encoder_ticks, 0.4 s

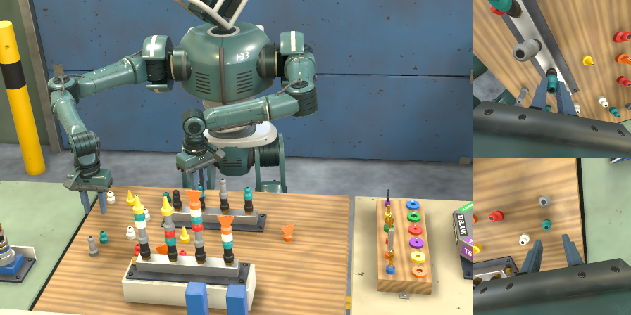R joints 91 53 -95 82 -89 86 -146, 521 -340 108, 0 -1 -100, -10 -100 1, 36. L joints 93 5 -96 84 -86 84 -58, 435 -57 119, 1 -1 -100, 67 -74 1, 18. Torso joints 441. Base. Camera 2057 207 1179, -86 -8 -51, -6 100 -6
3084,2654,962,2982,1036,3027,391,36,3110,2100,958,3007,1064,3008,1384,18,441,0,0,2048

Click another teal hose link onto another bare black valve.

3083,2649,962,2973,1037,3029,386,36,3092,2097,944,2997,1054,2995,1378,8,439,0,0,2048
